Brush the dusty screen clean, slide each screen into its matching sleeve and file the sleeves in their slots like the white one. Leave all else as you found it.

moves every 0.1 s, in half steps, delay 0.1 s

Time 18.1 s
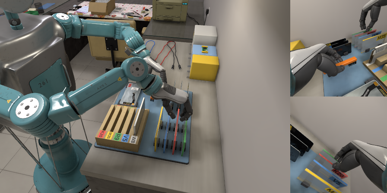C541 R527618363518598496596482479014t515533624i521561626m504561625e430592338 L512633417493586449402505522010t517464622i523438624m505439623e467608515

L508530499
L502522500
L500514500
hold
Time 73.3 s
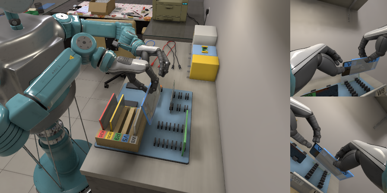C541 R502596370543590491588456485002t517539622i522556623m505555621e418586321 L512598397518555418416552517016t514468624i522438625m504438625e470605510

L508492475
L497496460
L494498462
L494500474
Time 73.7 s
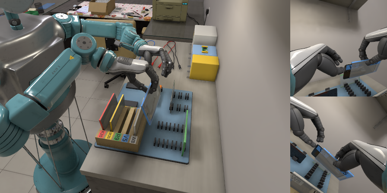C541 R502596370543590491588456485002t517539622i522556623m505555621e418586321 L512597392518555418416552517016t514469624i521438625m504438625e471605506

L497500484e503496486
hold
L498500500
L501502512t500499500
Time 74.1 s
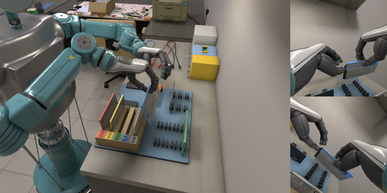C541 R502596370543590491588456485001t517539622i522556623m505555621e418586321 L511597389518555418416552517016t514469624i521438625m504438625e472604502

R498500502 L508502530t501499501
R492500504500498506500 L517504555502500504500t500499500
R483502509503498512500 L527508574505500510500
R469506516505498522500 L537516580507502520500e482458565
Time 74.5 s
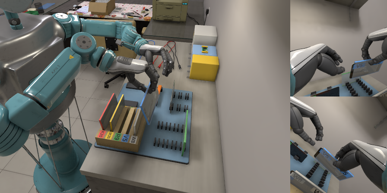C541 R501596370541591492590458486001t517539622i522556623m505555621e418585321 L514598397517556419415551517015t514468624i521438625m504438625e471604508

R455510523506496530500 L543524577510502529500t500501500
R449516525508494536500e504482508 L545524575512502533500
R453524525508494534500 L545526575512502533500
R469544516506498524500 L547526573512502533500
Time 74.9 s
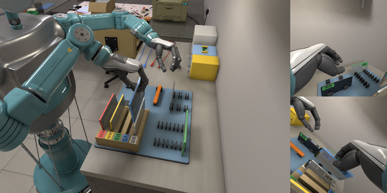C541 R491599375521598498597479487001t517539622i522556623m505555621e419583322 L523603413504564423407531522015t514468624i521438625m504438625e467594519

R486562507 L547528571512502533500
R498560500 L544532569512502533500
R500544498 L540536564512502531500
R500524500 L527550540509502523500
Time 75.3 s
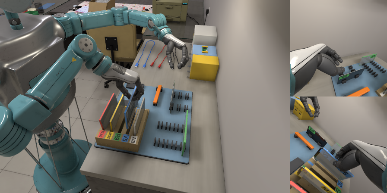C541 R488610377514599500598486487001t517539622i522556623m505555621e419587321 L532610429487570430403506524016t514468624i521438625m504438625e466590522

L513562515505502516500
L504556498502500508500
L499538492
L500520494
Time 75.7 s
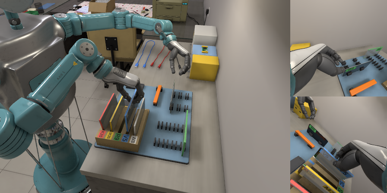C541 R488612377514599500598486487001t517539622i522556623m505555621e419589321 L535621432479570432403495525016t514468624i521438625m504438625e467594519

hold
hold
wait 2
R500502498500498502500
R500506498500498504500
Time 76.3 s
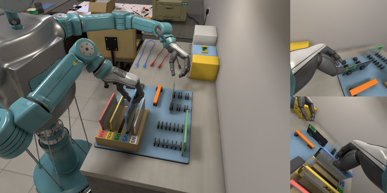C541 R488612377514599500598486487001t517539622i522556623m505555621e419589321 L535623431479571432403496525016t514468624i521438625m504438625e467595519

R502508498500500504500
R502508498500500504500
R500508498
R500510500
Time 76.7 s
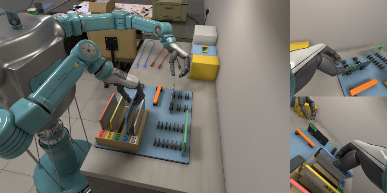C541 R488614377511599501599489488001t517539622i522556623m505555621e419590321 L535623431479571432403496525016t514468624i521438625m504438625e467595519

R500510500
R500510500
R500510500
R500510500
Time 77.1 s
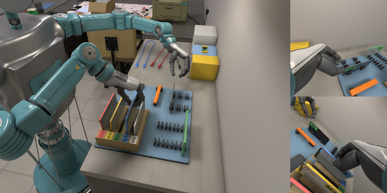C541 R488616377511599501599489488001t517539622i522556623m505555621e418591321 L535623431479571432403496525016t514468624i521438625m504438625e467595519

R500510500
R500510500
R500510500
R500508500
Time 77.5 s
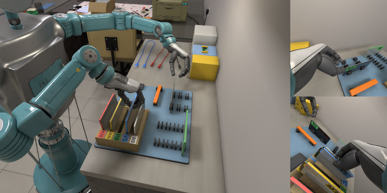C541 R488618377511599501599489488001t517539622i522556623m505555621e418592321 L535623431479571432403496525016t514468624i521438625m504438625e467595519

R500510500
R500510500
R498510500
R500510500
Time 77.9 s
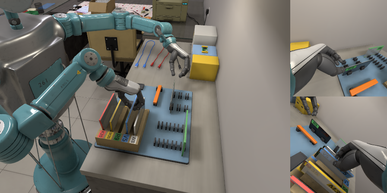C541 R488620377511599501599489488001t517539622i522556623m505555621e418594321 L535623431479571432403496525016t514468624i521438625m504438625e467595519

R500508500
R500504500
R500504500
R500506500
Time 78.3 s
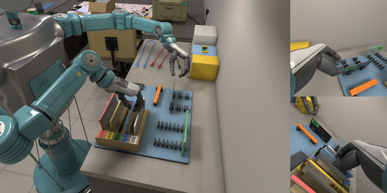C541 R488622377511599501599489488001t517539622i522556623m505555621e418594320 L535622431479571432403496525016t514468624i521438625m504438625e467595519

hold
R500500500
hold
hold
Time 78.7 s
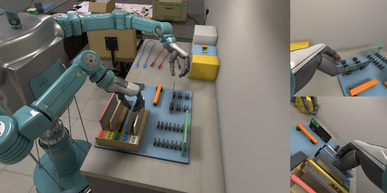C541 R488622377511599500599489488001t517539622i522556623m505555621e418594321 L535623431479571432403496525016t514468624i521438625m504438625e467595519

hold
Rm500494497
hold
Rt498497500i500504500m500505500
Rt498493500i499504500
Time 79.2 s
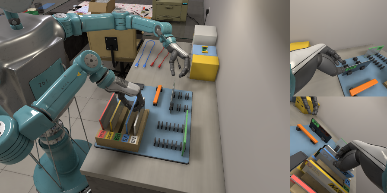C541 R488622377511599501599489488002t517539622i522557623m505555621e418594321 L535623431479571432403496525016t514468624i521438625m504438625e467595519

Ri499505500m501505500
Rt499495499i499504499m501505499
Rt499500500i501504500m501505499
Ri501502500m500502501
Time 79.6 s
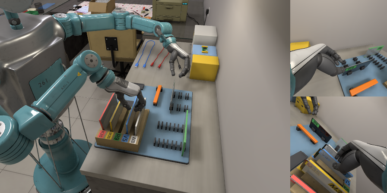C541 R488622377511599501599489488014t515533622i521562623m506561621e418594321 L535623431479571432403496525016t514468624i521438625m504438625e467595519

Rm499500502
Rm499498501
Rm498497501
hold
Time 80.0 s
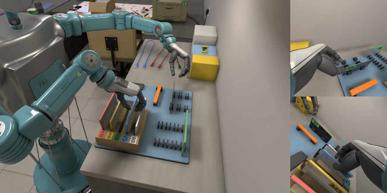C541 R488622377511599501599489488014t515534622i522564623m505562622e418594321 L535623431479571432403496525016t514468624i521438625m504438625e467595519

Rm500500501
Rm501502500
Rm502503500
Rm502504499
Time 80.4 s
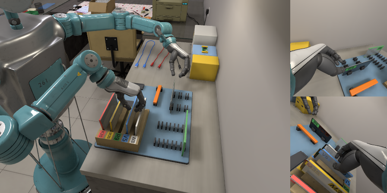C541 R488622377511599501599489488014t515534622i522564623m505562622e418594321 L535623431479571432403496525016t514468624i521438625m504438625e467595519

Rt500501500m502503499
Rm500500499
R500498500t500497502i499504502m498503504
R500486500t500497502i499502502m498498504
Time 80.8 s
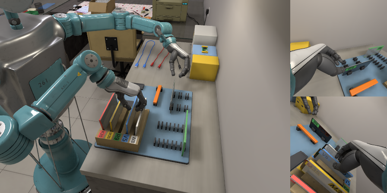C541 R488622377511599501599489488016t515534623i522565624m506565622e418594321 L535623431479571432403496525016t514468624i521438625m504438625e467595519

R502470498m498500503
R508450498i499497501m499496501
R522442495i500496500m500497500
R555462485498502498500t501501500i499500500m500499500
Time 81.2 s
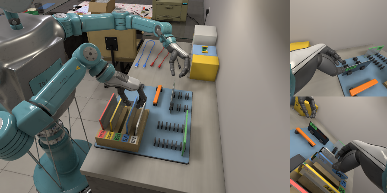C541 R490614376511599501599489488018t515532624i521565626m504564626e419591321 L535622431479571432403496525016t514468624i521438625m504438625e467595519

R587490475498506496500i500498500m500499500
R602504470498508494500
R604506467498506494500e527494540
R604508467498506494500e529488546
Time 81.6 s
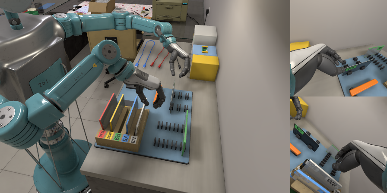C541 R510611369513599499598487484015t515532624i521562625m504562626e425588329 L535623431479571432403496525016t514468624i521438625m504438625e467595519

R602508470498506492500
R600512470498506492500
R592518472498506494500
R561526482
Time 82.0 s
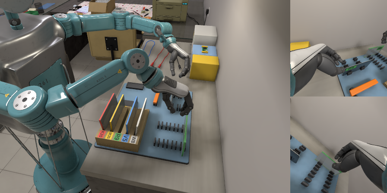C541 R528613363516599497597484480015t515532624i521562625m504562626e431587339 L535623431479571432403496525016t514468624i521438625m504438625e468595519

R528532492
R508524496
R502510498
R500500500500500498500
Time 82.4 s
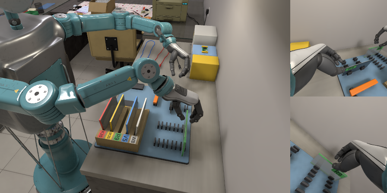C541 R534618361517599496596483479015t515532624i521562625m504562626e434588347 L535622431479571432403496525016t514468624i521438625m504438625e468595519

R500500502
hold
R500502500 L500502498
R500510502 L496508492
R502518502 L491516485
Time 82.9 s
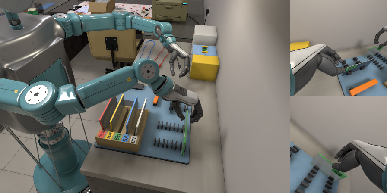C541 R534618361517598496596482479015t515532624i521562625m504562626e434588346 L535623431479571432403496525016t514468624i521438625m504438625e468595519

R502524502 L491524477
R500526500 L494526474
R500526498 L496524476
R500520500 L499518480
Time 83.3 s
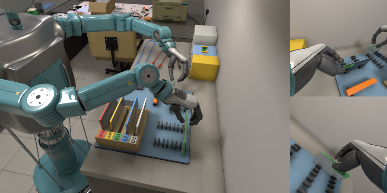C541 R534623362517598496596482479015t515532624i521562625m504562626e434591346 L533627427479571432403496525016t514468624i521438625m504438625e468597518

R500512502 L499510488
hold
hold
hold
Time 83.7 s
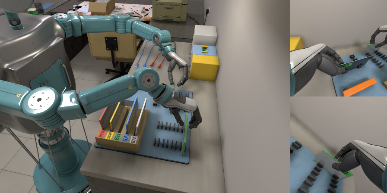C541 R534626362517598496596482479015t515532624i521562625m504562626e434593346 L533629424479571432403496525016t514468624i521438625m504438625e469598516

Lt501488498i500509497m500509496
Lt503482494
Lt503482493i500509497m501509496
Lt503482492i499509496m501508495
Lt503483491i499509496m501508495
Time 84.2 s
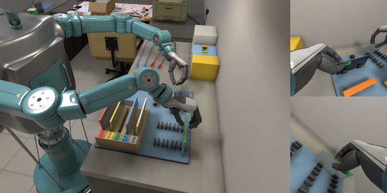C541 R534626362517598496596482479015t515532624i521562625m504562626e434593346 L533629424479571432403496525000t516458622i522444623m504445622e469598516

Lt503483491m500508495
Lm500508495
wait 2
Rt501513497i500491497m500491496
Rt503518493m501491496
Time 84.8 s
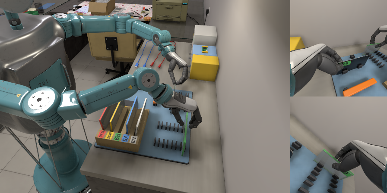C541 R534626362517598496596482479014t516533624i521562625m504562625e434593346 L533629424479571432403496525000t516458621i522445623m505445621e469598516

Rt503518493i500491497m501491496
Rt503518492i500491496m501491495
hold
Rt502518492
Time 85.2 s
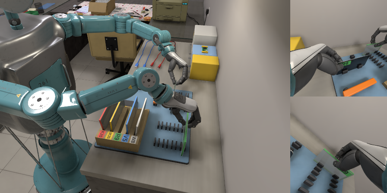C541 R534626362517598496596482479002t517540622i522557624m505557623e434593346 L533629424479571432403496525000t516458621i522445623m505445621e469598516

Rm500492496
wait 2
R500486500 L500486502
R500470500 L500472502
R500454500 L498454500
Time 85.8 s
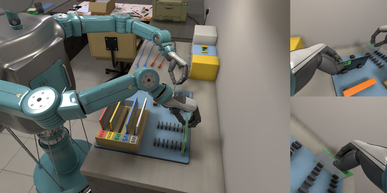C541 R534624362517598496596482479002t517540622i522557624m505557623e434591346 L533628424480571432403496525000t516458621i522445623m505446621e469597516

R500442500 L498440500
R500420500 L500420500e502462498
R496406500 L498408500500500498500e502456498
R472412506498500494500 L484414501495496486500e491464519
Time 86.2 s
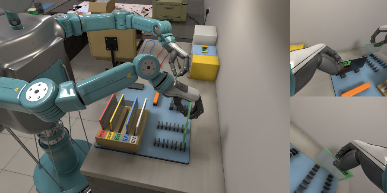C541 R534612362517598496596482479001t518540622i522557624m505556623e434585348 L533616424480571432403496525000t516458621i522444623m505446620e469592516

R447432511497498486500 L470434504493494476500
R425458515497498482500e460504406 L462458504490492471500
R411482520497496480500e456514409 L462480504488492471500
R405496522495496478500e453520417 L462492504488494471500
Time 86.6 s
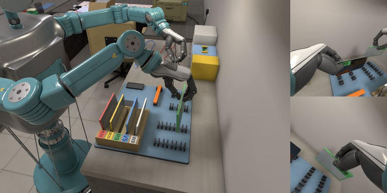C541 R525597364526596495594474481001t518540622i522557624m505556623e429581337 L528602425493569428403511521000t516457621i522444623m505446620e466587522

R401498524495496478500e456520431 L458494505488494469500
R415498519497496482500e463514448 L456494505488492467500
R441498514497498488500 L458494505488492467500
R466500508498498494500 L466494504490494473500
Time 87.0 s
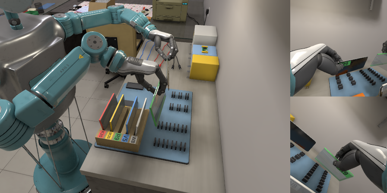C541 R505596369542590492589457485001t518540622i522557624m505556623e419585321 L519600426515561422408538512000t516457621i522444623m505446620e459594533

L476498504493496480500
R498502500500500500500 L488498501495498490500
L496500500498498496500
hold
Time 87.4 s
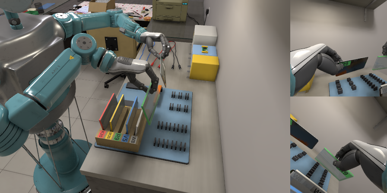C541 R502596370544589491588455486001t518540622i522557624m505556623e418585320 L515599427523555420413548508000t517457621i522444623m505446620e457597534

hold
L502500498500502500500
L504500494502506502500
L505498490502512502500
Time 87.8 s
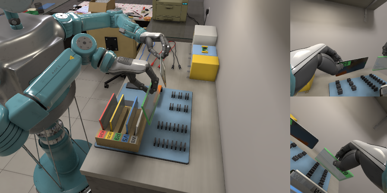C541 R502596370544590491588456486001t518540622i522557624m505556623e418585321 L515599427524555420413549508000t517457621i522444623m505446620e457598534

L507498480504520504500
L510498473504526506500
L509496477504522506500
L507496486502514502500e509464489
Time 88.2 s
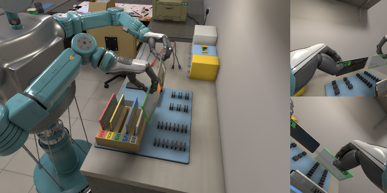C541 R502596370544590491588456486001t518540622i522557624m505556623e418585321 L517599422509558419414546523000t517457621i522444623m505446620e460591531

L504498494500508500500e504478496
hold
hold
hold
